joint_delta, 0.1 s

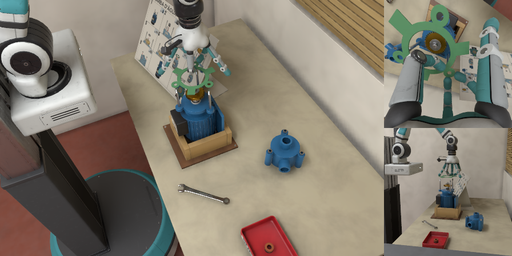R joints 7 12 125 0 43 -68, 473 -48 292, 0 0 -100, 48 88 0, 25, tips 0 -21 133, 97 -31 142, 13 17 133, -12 16 132, -101 -33 139. Torso joints 750. Base. Camera 230 -786 973, 17 60 -78, 93 -37 -8

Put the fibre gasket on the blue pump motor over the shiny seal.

R500514494499498515485t500503498i505499496m498496497r501499499l499500499 B500500500
